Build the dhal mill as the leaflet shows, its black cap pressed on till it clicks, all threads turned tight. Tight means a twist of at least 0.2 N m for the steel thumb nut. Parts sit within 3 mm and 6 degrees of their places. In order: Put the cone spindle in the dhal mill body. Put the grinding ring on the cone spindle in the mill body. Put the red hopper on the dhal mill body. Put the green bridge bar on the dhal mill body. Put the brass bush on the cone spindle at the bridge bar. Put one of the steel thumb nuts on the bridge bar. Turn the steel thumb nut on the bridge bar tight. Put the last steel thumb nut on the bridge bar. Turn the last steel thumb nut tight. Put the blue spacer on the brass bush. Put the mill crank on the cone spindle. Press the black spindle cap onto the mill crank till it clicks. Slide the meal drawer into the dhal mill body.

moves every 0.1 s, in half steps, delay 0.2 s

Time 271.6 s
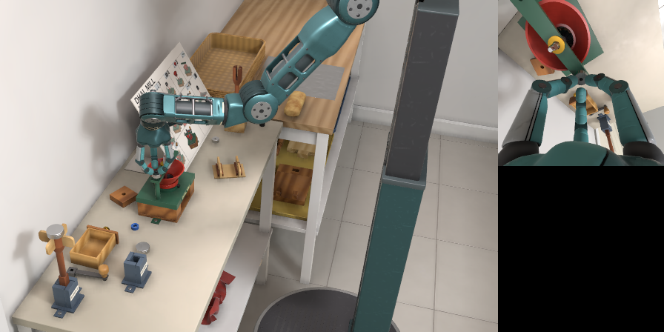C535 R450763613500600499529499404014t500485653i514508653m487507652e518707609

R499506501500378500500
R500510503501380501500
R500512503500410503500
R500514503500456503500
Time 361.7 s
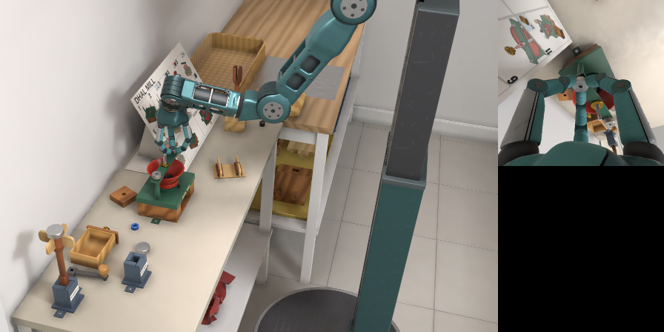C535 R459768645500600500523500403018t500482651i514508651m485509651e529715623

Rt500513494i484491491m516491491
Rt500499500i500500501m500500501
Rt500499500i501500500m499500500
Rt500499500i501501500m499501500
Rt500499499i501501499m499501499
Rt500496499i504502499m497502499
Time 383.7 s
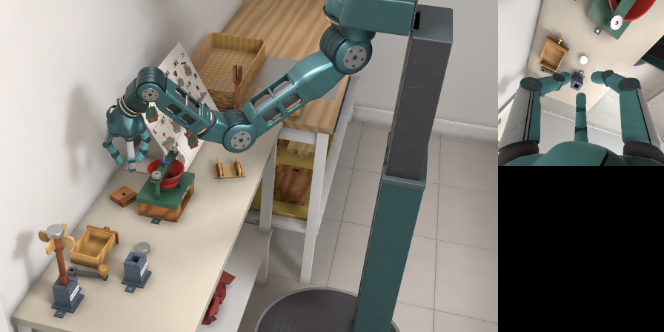C535 R438740587501600499597499475038t500473652i524514652m477514652e504721597

R463470400500462503500
R462472404499464501500
R466488417499470501500
R472504433499476501500
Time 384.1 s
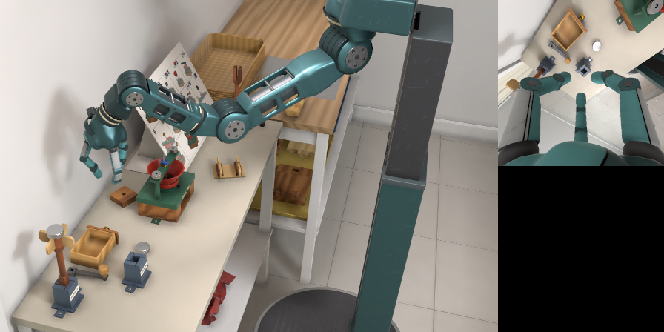C535 R428733563500600501600500505038t500473652i524514652m477514652e499707587

R484522460500484503500
R492528483
R497524497499498501500
hold
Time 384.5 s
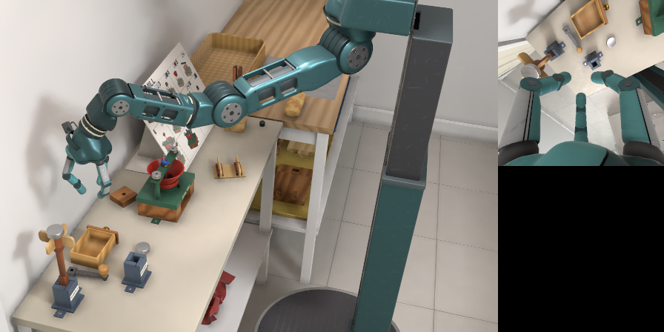C535 R423733549500600501597500523038t500473652i524514652m477514652e497693581

hold
hold
hold
hold
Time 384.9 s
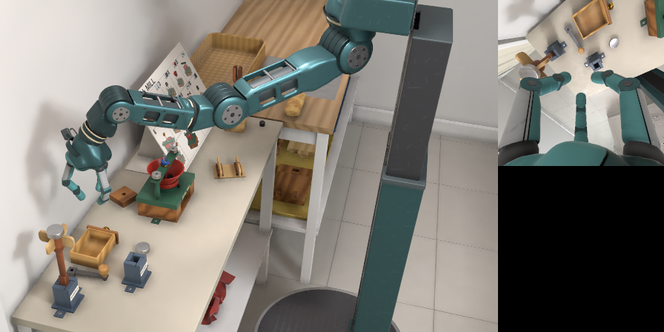C535 R422736549500600500597500524038t500473652i524514652m477514652e497694582

R499502501
R499510501e500510500
R500520500e500522500
R500530500e500534500
R500538500e500540500
R500550500e501548501
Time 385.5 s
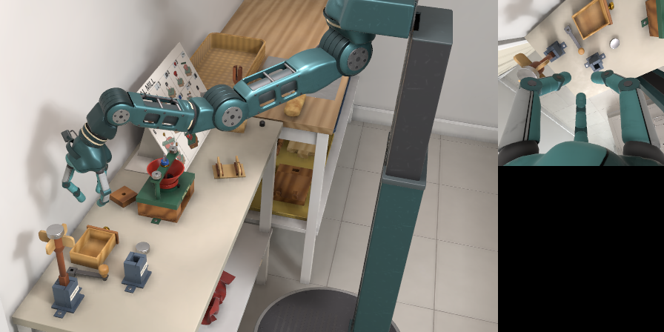C535 R422738549500600500597500524038t500473652i524514652m477514652e497697582

R500558500e501552501
R500558500e501554501
R500552500e501552501
R500548500e500548500
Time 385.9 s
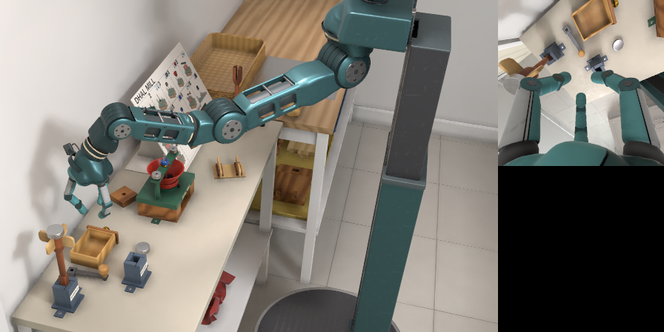C535 R422747549499600500597500524038t500473652i524514652m477514652e497706582

R501546501e500548500
R500544500e500546500
R500546500e500546500
R500546500e500546500
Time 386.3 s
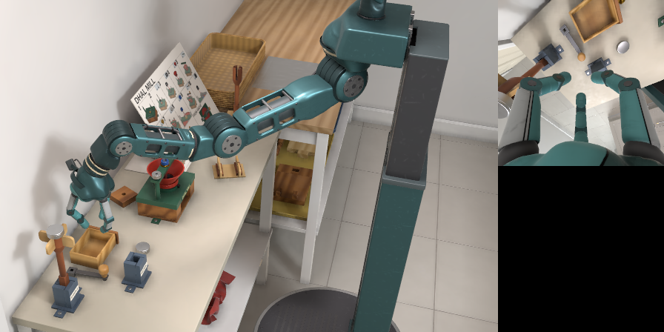C535 R422759549500600500597500524038t500473652i524514652m477514652e497716582

R500548500e500548500
R500546500e500548500
R501546501e500548500
R500544500e500546500
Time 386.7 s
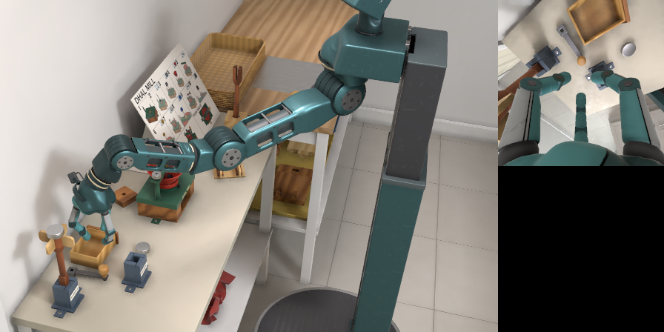C535 R422767549500600500597500524038t500473652i524514652m477514652e497726582

R500546500e500546500
R500548500e500548500
R500546500e500548500
R500546500e500548500
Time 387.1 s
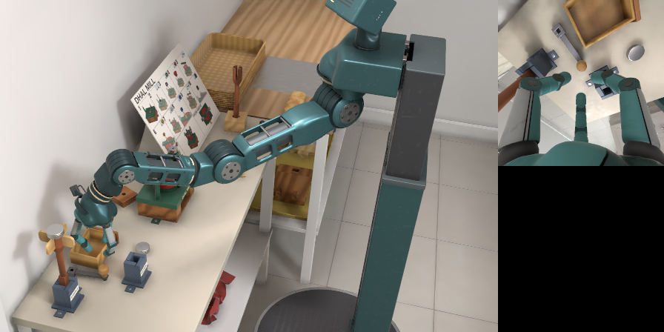C535 R422779549500600500597500524038t500473652i524514652m477514652e497736582

R500540500e500546500
R500534500e500540500
R500522500e500528500
R500512500
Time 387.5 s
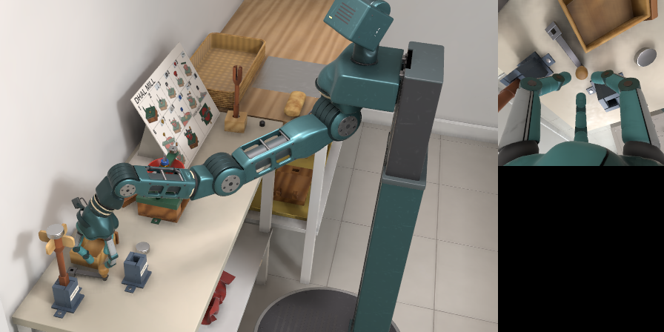C535 R422787549500600500597500524038t500473652i524514652m477514652e497746582

hold
hold
hold
hold
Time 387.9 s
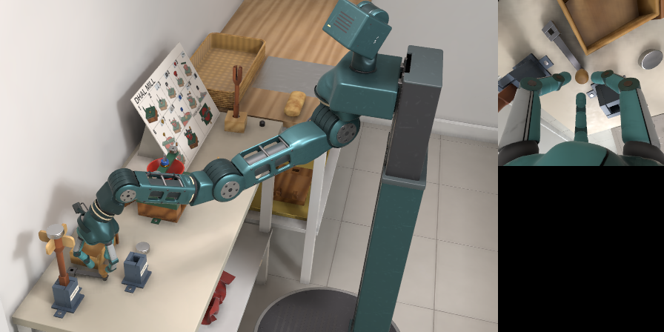C535 R422791549500600500597500524038t500473652i524514652m477514652e497749582

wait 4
R501502501
R501506501
R500510503
R500512503
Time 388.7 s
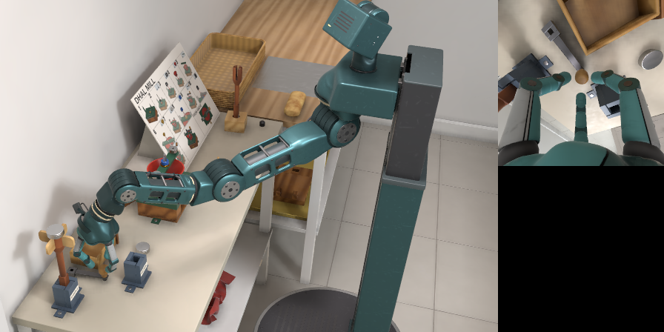C535 R422791549499600500597500524038t500473652i524514652m477514652e497749582

R500514503
R500514500
R500512500
R500512500
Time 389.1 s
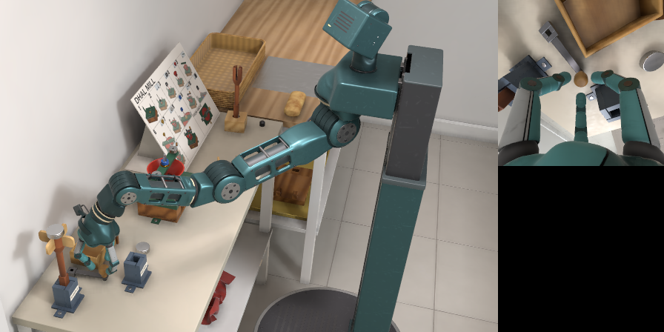C535 R422793549499600500597500524038t500473652i524514652m477514652e497751582

R500512500
R500512500
R500508500
hold
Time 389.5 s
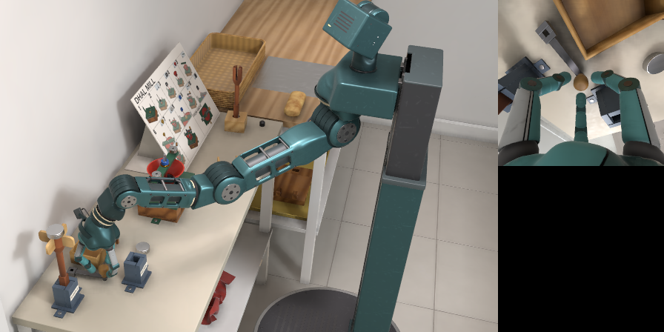C535 R422796549500600500597500524038t500473652i524514652m477514652e497752582

hold
hold
Rt500505500i496498500m504498500
hold
Rt500505500i496498500m504497500
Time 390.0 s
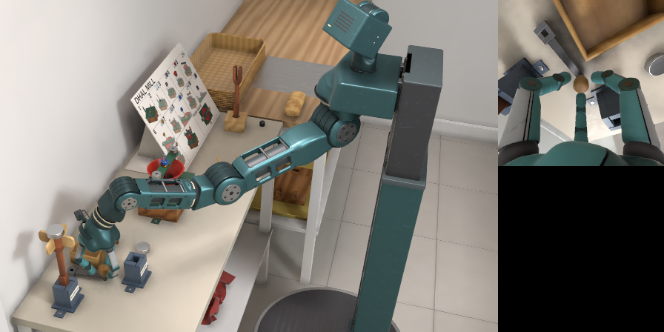C535 R422797549500600500597500524038t500473652i524514652m477514652e498752582

Rt500505500i496498500m504497500
Rt500505500i496498500m504497500
Rt500505500i496498500m504497500
Rt500501500i496497500m505497500
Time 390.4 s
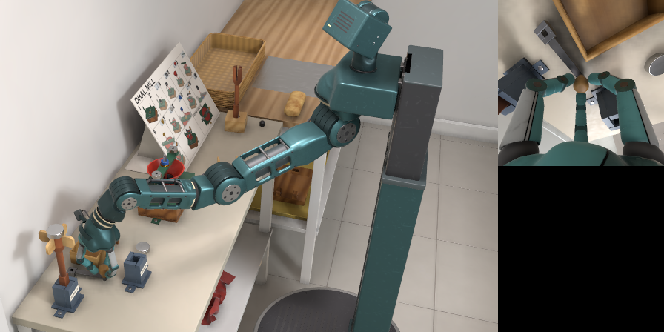C535 R422797549500600500597500524025t500480653i519511652m482511653e498752582

Rt500508496i490494495m510494495
Rt500523486i472484480m528484479
Rt500536475i459476462m541477461
Rt500537472i457475456m542475456
Rt500536473i457475457m542476457
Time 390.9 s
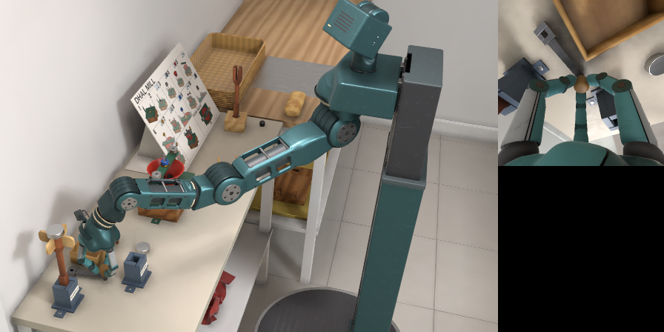C535 R422797549500600500597500524018t500483652i516509652m485509652e498752582

hold
Rm541476458
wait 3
R499498501
hold
hold
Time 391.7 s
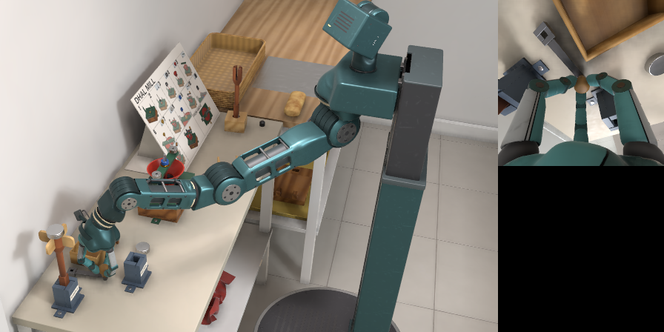C535 R422797549500600500597500524018t500484651i516509652m485508651e498752582

hold
R501496499
R501492499
R500484500e499486501
R501476501e499476501
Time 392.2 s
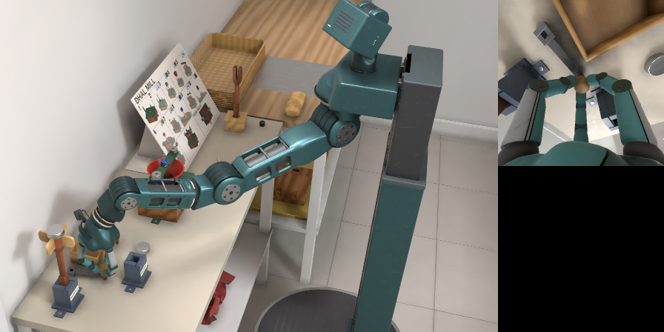C535 R422797549500600500597500524018t500484651i516509652m486508651e498752582

R501468501e500468503
R501464501e499464501
R500456500e499456501
R500450500e499452501
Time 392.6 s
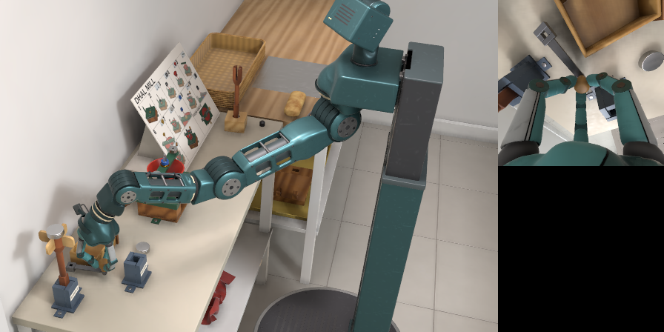C535 R422792549500600500597500524018t500484651i516509652m486508651e498748582

R500442500e497448500
R500444500e497450500
R500448500e499452501
R500454500e499454501
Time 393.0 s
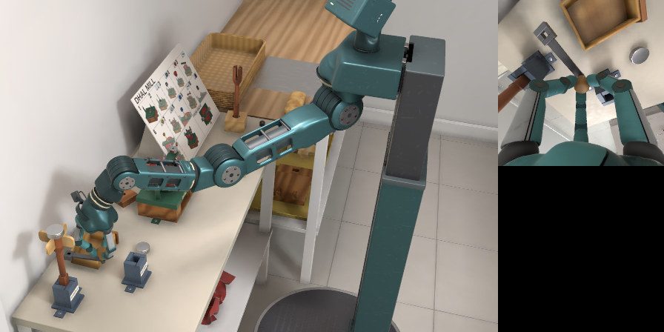C535 R422781549500600500597500524018t500484651i516509652m486508651e497738582

R500454500e499456501
R500456500e499456501
R500454500e499456501
R501456501e499458501
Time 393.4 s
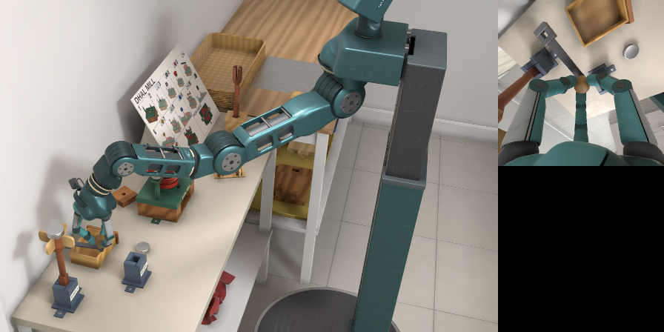C535 R422771549500600500597500524018t500484651i516509652m486508651e497728582

R501454501e500456500
R500454500t500535475i457475456e500454500
R500456500e499454501
R500458500e500456500
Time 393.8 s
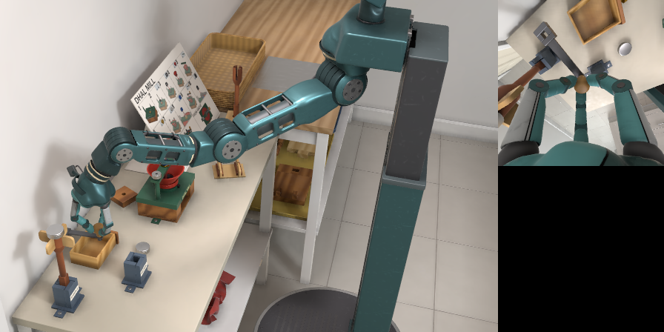C535 R422763549500600500597500524018t500484651i516509652m486508651e497719582

R500454500e500456500
R500454500e500458500
R500458500e500460500
R501462501e501462501
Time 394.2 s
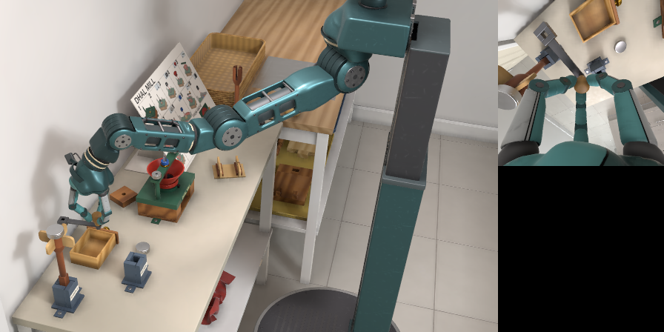C535 R422754549500600500597500524018t500484651i516509652m486508651e497710582

R501458501e500458500
R500452500e499454501
R500454500e499454501
R500456500e500456500
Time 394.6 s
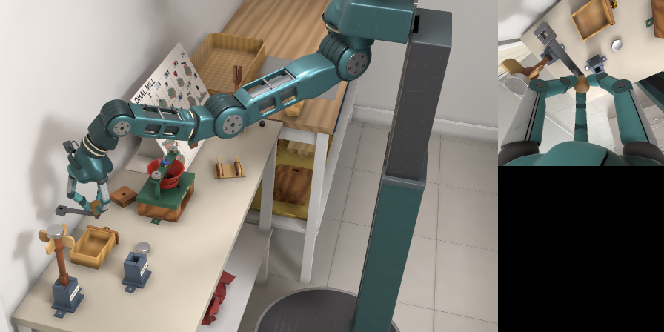C535 R422745549500600500597500524018t500484651i516509652m486508651e497701582

R500456500e500456500
R500454500e500456500
R500454500e500456500
R501456501e500458500
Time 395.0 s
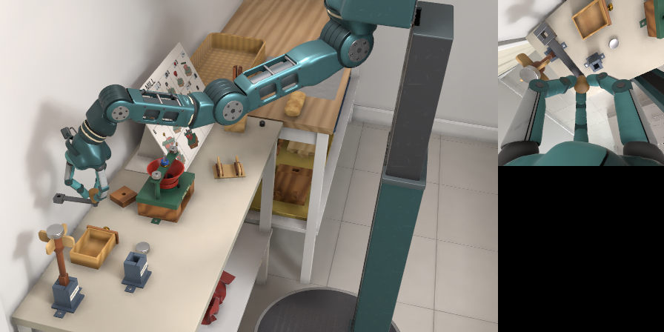C535 R422735549500600500597500524018t500484651i516509652m486508651e497692582

R501456501e500456500
R500454500e500454500
R500454500e500456500
R501456499e500458500
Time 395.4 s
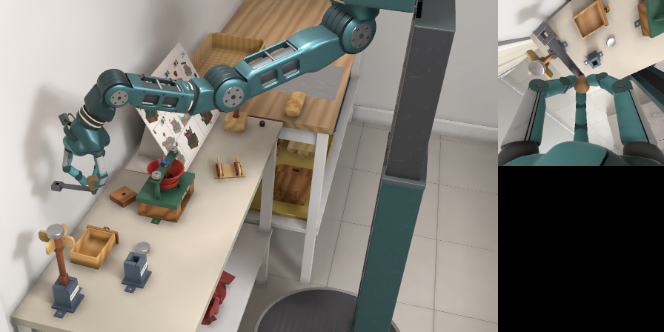C535 R422726549500600500597500524018t500484651i516509652m486508651e497683582

R501456499e500456500
R500458500e500456500
R501460501e499458501
R501466501e500462503
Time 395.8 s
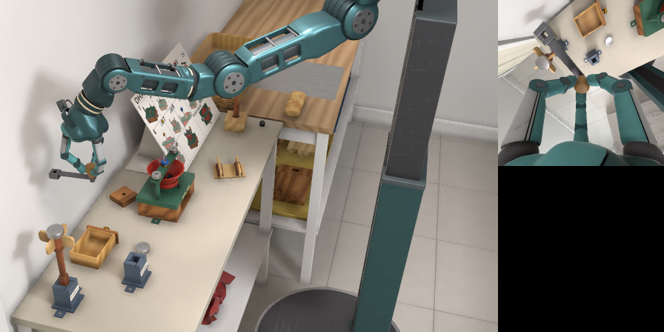C535 R422717549500600500597500524018t500484651i516509652m486508651e497674582

R500474500e501470501
R500484500e499482501
R500490500
R500494500
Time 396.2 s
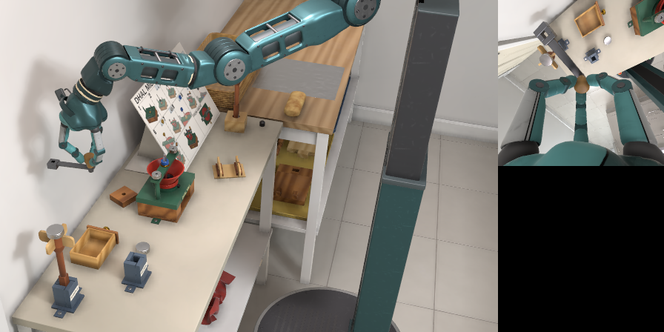C535 R422711549500600500597500524018t500484651i516509652m486508651e498666582

hold
hold
R501494501
R501482504500502500500
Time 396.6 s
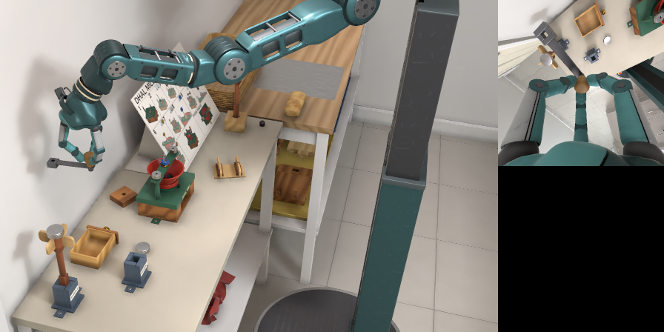C535 R422710549500600500597500524018t500484651i516509652m486508651e498665582

R501474510500506500500
R504478521500514500500
R506492533500522500500i457475455m542477458
R507510545500530500500
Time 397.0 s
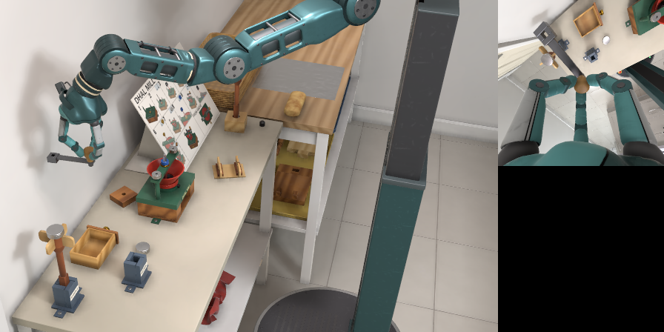C535 R422707550500600500598500521018t500484651i516509652m486508651e497665582

R510524554500536500500
R512530557500540500500
R512530554500540500500
R514530553501540499500
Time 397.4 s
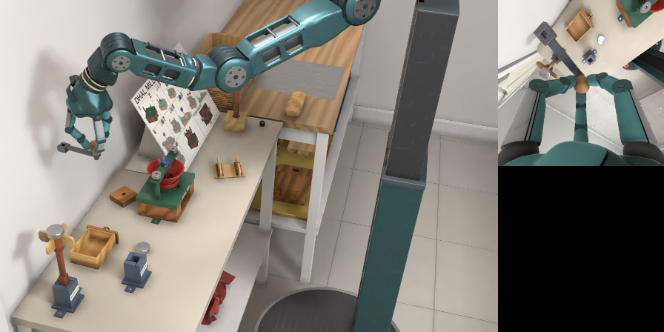C535 R424709560500600500600500498017t500484651i516509652m485508651e499672585

R517530553501540499500
R515528551500540500500
R515530551500538500500
R518530552501538499500m542477458
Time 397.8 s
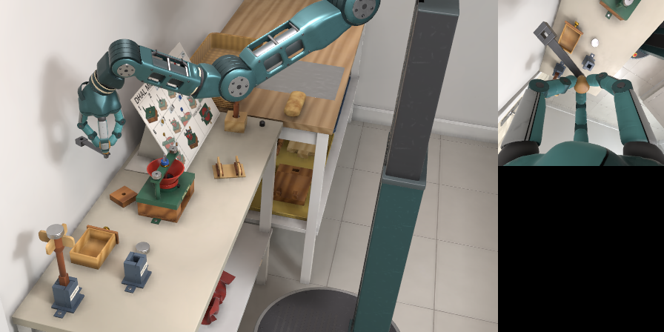C535 R427716571500600500595500470017t500484651i516509652m485508651e501680589

R520530550501540499500i457474455m542477459
R520528547500540500500i457474455m542477459
R521530549500540500500i457474455m542477459
R521530549500538500500t501534476i457474455m542477458
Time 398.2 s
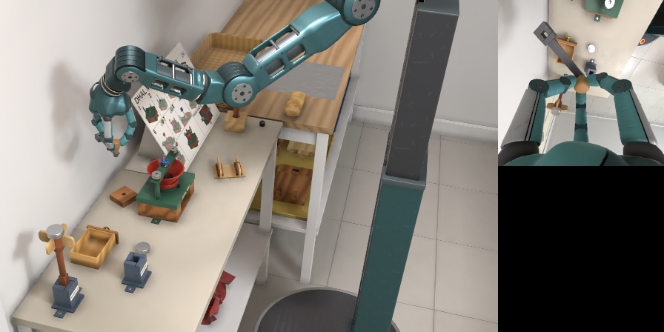C535 R430721580500600500585500447017t500484651i516509652m485508651e503686593

R523530547501538499500i457474455m542477458
R523528545501538499500i457474455m542477459
R523528545501540499500t501535476i458474455m542477459
R524530546501540499500t501535476i458474455m542477459
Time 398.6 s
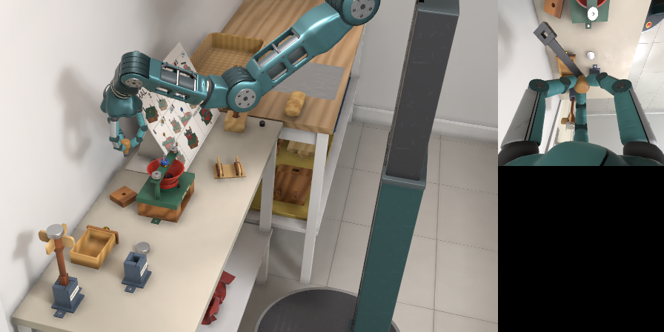C535 R436729591500600499564500423018t500484651i516509652m485508651e506692597

R525530545500540500500t501534476i457474455m542477459
R527530543500540500500t501534476i458474455m542477458
R526532542500538500500t501534476i458474455m542477458
R524542535501532499500t501534476i458474455m542477459
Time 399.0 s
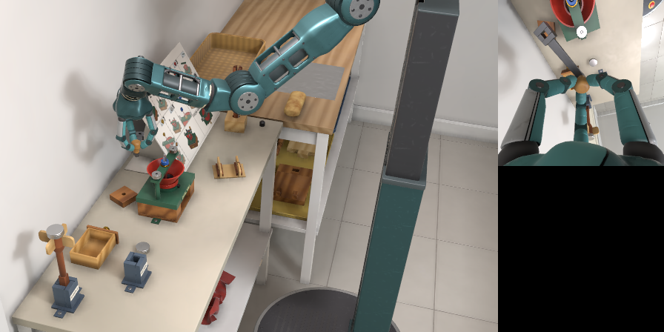C535 R440734599500600499543500410017t500484651i516509651m485508651e508696601

R520552528501526499500t501534476i458474455m542477459
R512550516501516499500t501534476i458474455m542477458
R503540506t501534476i458474455m542477458
R500522500t501534476i458474455m542477458
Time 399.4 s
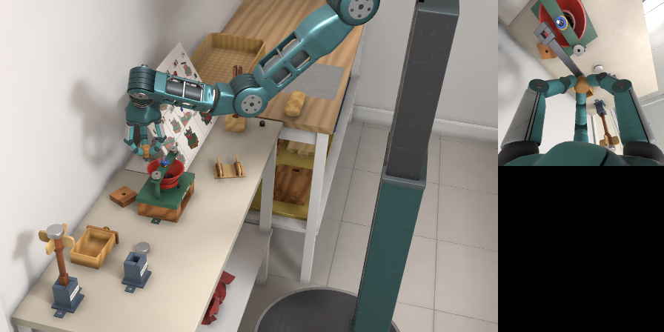C535 R445744607500600500518500402017t500484651i516509651m485508651e511700605

R501508499500500500500t501534476i458474455m542477458
Rt501534476i458474455m542477458
R500498500t501534476i458474455m542477458
Rt501534476i458474455m542477458
Rt501534476i458474455m542477458
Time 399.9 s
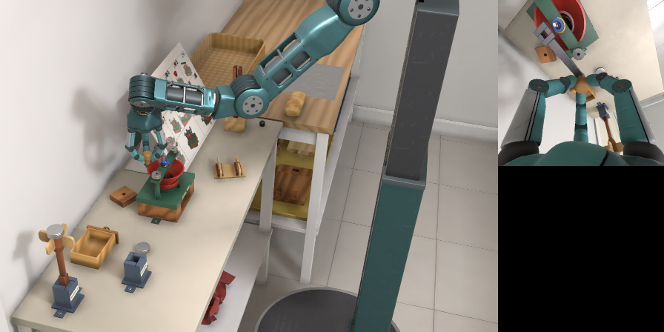C535 R445748607500600500517500401017t500484651i516509651m485508651e512701605

Rt501534476i458474455m542477458
Rt501534476i458474454m542477458
Rt501534476i458474454m542477458
Rt501534476i458474455m542477458
R500500500500502500500t501534476i458474455m542477458
R499502501500504500500t501534476i458474455m542477458
R497502503500508500500t501534476i458474455m542477458
R497502506500514500500t501534476i458474455m542477458
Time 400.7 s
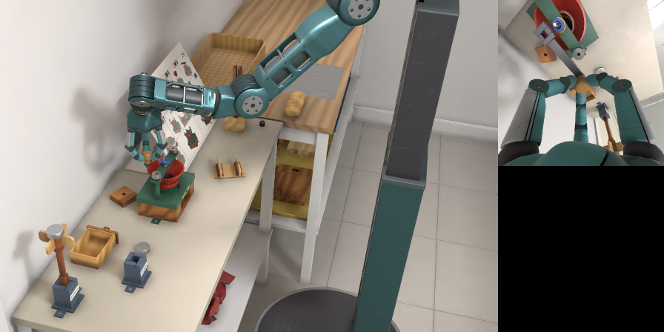C535 R445748607500600500517500401017t500484651i516509651m485508651e512701605

R496502507499516499500t501534476i458474455m542477458
R496502507499518499500t501534476i458474455m542477458
R494502505500518500500t501534476i458474455m542477458
R494502505501518499500t501534476i458474454m542477458
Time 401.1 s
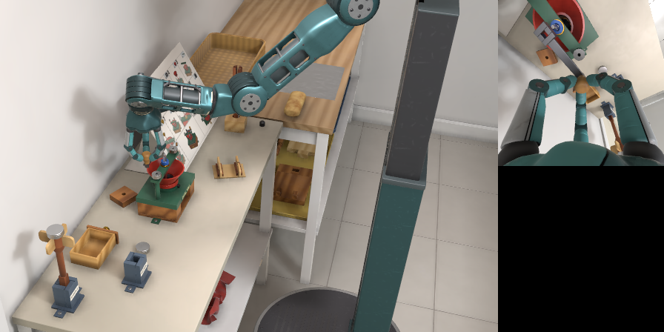C535 R445749608501600499509499400017t500484651i516509651m485508651e510699605

R494500505501518499500t501534476i458474454m542477458
R496502507499518499500t501534476i458474454m542477458
R494504505499516499500t501534476i458474454m542477458
R496506504500514500500t501534476i458474454m542477458
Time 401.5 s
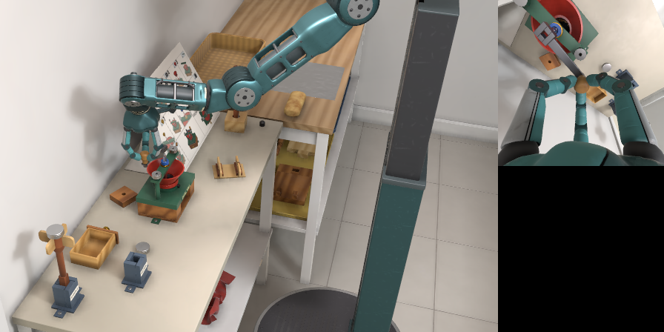C535 R443750609501600499495500400017t500484651i516509651m485508651e506695606

R497506503500510500500t501534476i458474454m542477458
R500504503500506500500t501534476i458474454m542477458
Rt501534476i458474454m542477458
Rt501534476i458474454m542477458
